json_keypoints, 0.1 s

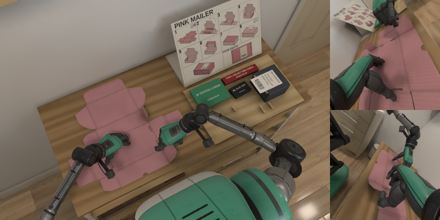R 391 -118 846, 2 13 -99, 9 99 13, 26, tips 17 18 106, 16 74 108, 6 43 74, -10 40 66, -21 39 59. L 474 67 814, 4 -3 -100, -35 93 -4, 96, tips 15 13 123, 22 -106 124, 4 -105 125, -13 -107 122, -28 -104 102. Base. Camera 38 93 2004, 39 -21 -90, -46 -89 1
{"right": {"points": [389.5, -134.2, 965.1, 389.5, -140.6, 843.1, 393.4, -95.7, 849.3], "thumb": [17.3, 18.4, 105.9], "index": [16.4, 74.4, 107.8], "middle": [5.9, 43.4, 74.2], "ring": [-9.7, 40.3, 65.9], "little": [-20.9, 38.9, 59.4]}, "left": {"points": [468.7, 70.4, 934.3, 453.5, 121.4, 812.1, 494.6, 13.0, 816.9], "thumb": [14.7, 13.3, 122.6], "index": [21.5, -106.2, 124.0], "middle": [4.0, -105.0, 125.4], "ring": [-12.5, -106.9, 121.6], "little": [-28.1, -104.4, 102.2]}, "base": [0.0, 0.0, 0.000]}

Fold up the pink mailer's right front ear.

{"right": {"points": [391.6, -103.2, 969.9, 390.5, -107.9, 848.1, 394.1, -66.4, 853.8], "thumb": [17.3, 22.4, 103.9], "index": [15.9, 74.2, 107.8], "middle": [5.9, 43.3, 74.7], "ring": [-9.8, 40.5, 66.5], "little": [-20.6, 38.9, 59.4]}, "left": {"points": [470.0, 70.2, 913.0, 452.4, 121.4, 792.8, 490.0, 19.2, 793.1], "thumb": [13.1, -4.4, 126.7], "index": [21.6, -106.3, 124.0], "middle": [6.1, -92.9, 128.4]}, "base": [0.0, 0.2, 0.000]}
